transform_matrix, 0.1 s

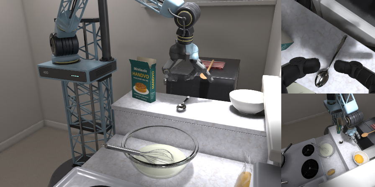R 158 717 106, -22 -12 -97, -49 87 0, 23, tips 0 -26 158, 30 123 158, 0 20 159, -30 123 158. Camera 1116 969 416, -85 -39 -35, -41 91 -2
matrix: -0.847 -0.486 -0.217 0.158 -0.472 0.874 -0.116 0.717 0.246 0.004 -0.969 0.106; gripper: 0.023; thumb: 0.000 -0.026 0.158; index: 0.030 0.123 0.158; middle: 0.000 0.020 0.159; ring: -0.030 0.123 0.158

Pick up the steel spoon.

matrix: -0.910 -0.378 -0.170 0.150 -0.378 0.925 -0.035 0.722 0.171 0.032 -0.985 0.089; gripper: 0.018; thumb: 0.000 -0.025 0.157; middle: 0.000 0.019 0.159
